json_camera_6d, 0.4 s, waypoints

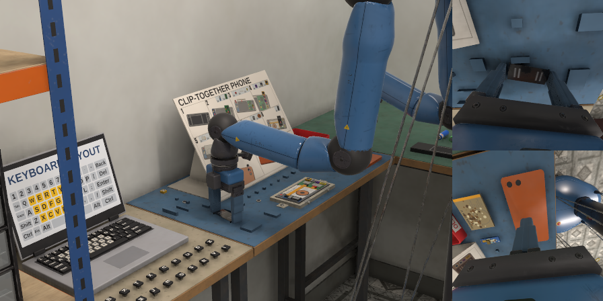R 400 -17 1965, 3 94 33, 78 18 -60, 0. L 0 156 1646, 3 94 33, 62 24 -75, 77. Base. Camera 706, -3 -94 -33
{"right": {"position": [0.400, -0.017, 1.965], "rotation": [0.628, -0.276, 0.728, 0.778, 0.185, -0.601], "gripper": 0.000}, "left": {"position": [0.000, 0.156, 1.646], "rotation": [0.785, -0.226, 0.577, 0.619, 0.244, -0.747], "gripper": 0.077}, "base": [0.000, 0.000, 0.000]}

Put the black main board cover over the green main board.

{"right": {"position": [0.405, -0.011, 1.970], "rotation": [0.628, -0.275, 0.728, 0.778, 0.185, -0.601], "gripper": 0.040}, "left": {"position": [0.000, 0.156, 1.646], "rotation": [0.785, -0.226, 0.577, 0.619, 0.244, -0.747], "gripper": 0.066}, "base": [0.000, 0.000, 0.000]}
